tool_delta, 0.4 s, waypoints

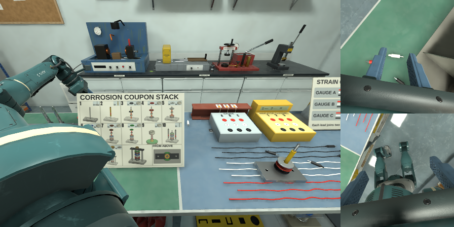R 291 52 55, 0 100 0, 72 0 -69, 110. L -366 330 603, 44 87 21, 46 -1 -89, 38. Base. Head 44 34. Camera 501, 0 56 83, 100 0 0

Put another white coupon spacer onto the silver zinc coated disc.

R500500500 L348497506521500464500 B500500500
